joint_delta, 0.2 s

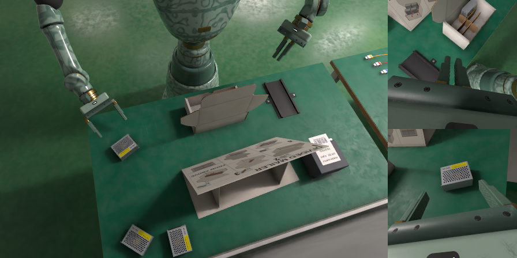R joints 17 81 -52 89 8 19 -129, 463 -466 871, 76 37 -54, 44 -90 1, 104. L joints 33 72 -36 130 -114 62 -31, 408 214 1013, 33 -58 -74, -87 -50 0, 10. Torso joints 363. Base. Camera 946 -296 1737, -41 14 -90, 27 96 3

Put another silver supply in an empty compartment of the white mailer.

R543464467462450503534500 B500500500
